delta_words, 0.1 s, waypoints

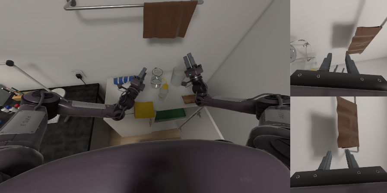R 256 365 520, -39 -54 74, 7 -82 -57, 38. L -5 409 435, 45 -20 87, 2 -97 -24, 37. Base. Camera 1039, 0 84 54, 100 0 0

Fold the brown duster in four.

R right 0 tipaway 0 L left 2 up 23 away 28 tipaway 12 ccw 4 B500500500
